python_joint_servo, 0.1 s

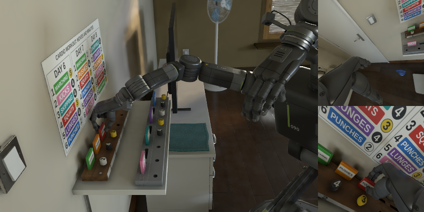R joints 125 47 -107 69 -123 66 -117, 732 -446 924, 21 -18 -96, 79 -55 27, 17, tips 15 31 124, 24 63 125, 6 63 126, -10 40 61, -22 40 55. L joints 154 27 -88 79 100 -100 53, 509 112 1179, 0 0 -100, -100 0 0, 96, tips 15 12 123, 21 -106 124, 4 -106 125, -13 -107 122, -28 -104 102. Torso joints 125. Base. Camera 1011 503 1501, -44 -77 -46, -85 52 -7
right.servo_j([2.188, 0.827, -1.860, 1.205, -2.152, 1.155, -2.035])
right.gripper.move(0.017)
right.move_thumb(0.015, 0.031, 0.124)
right.move_index(0.024, 0.063, 0.125)
right.move_middle(0.006, 0.063, 0.126)
right.move_ring(-0.010, 0.040, 0.061)
right.move_little(-0.022, 0.040, 0.055)
left.servo_j([2.697, 0.473, -1.534, 1.382, 1.738, -1.741, 0.928])
left.gripper.move(0.096)
left.move_thumb(0.015, 0.012, 0.123)
left.move_index(0.021, -0.106, 0.124)
left.move_middle(0.004, -0.106, 0.125)
left.move_ring(-0.013, -0.107, 0.122)
left.move_little(-0.028, -0.104, 0.102)
torso.move(0.125)
base.move(0.000, 0.000, 0.000)

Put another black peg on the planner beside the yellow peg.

right.servo_j([2.199, 0.823, -1.855, 1.196, -2.142, 1.164, -2.051])
right.move_ring(-0.010, 0.040, 0.063)
right.move_little(-0.021, 0.039, 0.058)
